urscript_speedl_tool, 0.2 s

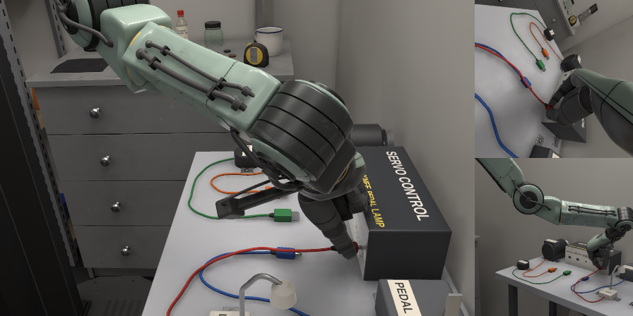R 125 380 460, 38 92 -2, 7 0 100, 0, tips 20 43 148, 23 69 150, 8 54 78, -13 51 69. Base. Camera 430, -2 48 88, 100 5 0

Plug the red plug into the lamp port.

speedl(in_tool([-0.024, -0.001, 0.017, 0.00, 0.00, 0.00]), a=5)
rq_move(255)
set_thumb([0.001, -0.001, -0.001])
set_index([-0.002, 0.000, 0.003])
set_middle([0.000, 0.005, -0.005])
set_ring([0.000, 0.001, -0.010])
set_base([0.000, 0.000, 0.00])
